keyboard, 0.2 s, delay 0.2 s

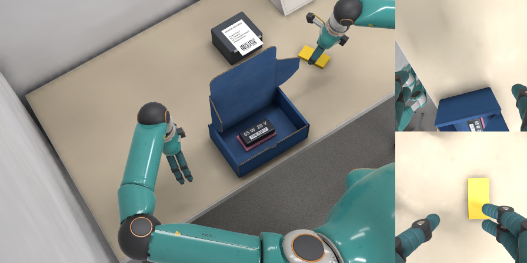R 228 1414 1008, -21 96 17, 55 -3 83, 53, tips 0 -36 146, 12 34 147, -12 34 147. L -167 1384 680, 14 99 8, -20 -5 98, 126, tips 0 75 145, 12 -74 146, -12 -74 147. Base. Camera 2315, -8 88 47, 100 9 0

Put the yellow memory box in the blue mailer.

R> f4 w6 k1 l1 z23
